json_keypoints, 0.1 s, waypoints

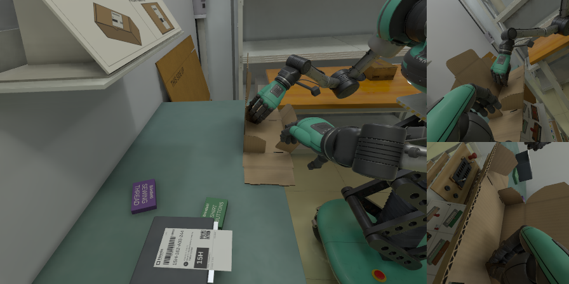R 538 -87 825, 52 -21 -83, 39 92 1, 0, tips 13 39 124, 22 52 126, 5 49 124, -12 50 119, -27 48 109. L 453 199 886, 10 -44 -89, -27 85 -45, 54, tips 15 -12 124, 21 -81 126, 4 -82 126, -12 -82 122, -28 -83 109. Base. Camera 604 647 1201, 11 -84 -54, -99 -9 -7
{"right": {"points": [475.1, -61.7, 924.6, 533.9, -96.2, 825.4, 541.6, -77.8, 825.6], "thumb": [13.1, 38.6, 124.0], "index": [21.5, 52.3, 125.9], "middle": [4.5, 48.9, 124.1], "ring": [-11.6, 50.1, 119.4], "little": [-27.4, 47.9, 108.6]}, "left": {"points": [440.5, 252.6, 992.7, 442.6, 231.0, 869.0, 462.6, 167.9, 902.7], "thumb": [15.2, -12.0, 124.5], "index": [21.0, -80.9, 125.6], "middle": [4.3, -81.6, 125.5], "ring": [-12.3, -82.4, 121.8], "little": [-27.5, -83.4, 109.1]}, "base": [0.0, 0.0, 0.000]}

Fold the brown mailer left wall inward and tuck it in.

{"right": {"points": [475.9, -60.9, 912.8, 532.4, -94.2, 811.8, 539.8, -75.6, 811.7], "thumb": [20.9, 73.7, 105.0], "index": [19.1, 31.0, 115.4], "middle": [4.9, 41.1, 119.7], "ring": [-11.6, 49.9, 119.3], "little": [-27.2, 47.8, 108.6]}, "left": {"points": [426.4, 281.7, 959.9, 439.9, 228.9, 847.4, 454.5, 179.1, 894.2], "thumb": [15.2, -13.6, 124.5], "index": [21.0, -79.9, 125.5], "middle": [4.3, -80.3, 125.5], "ring": [-12.4, -81.1, 121.8], "little": [-27.5, -83.6, 109.3]}, "base": [0.1, -0.2, -0.001]}
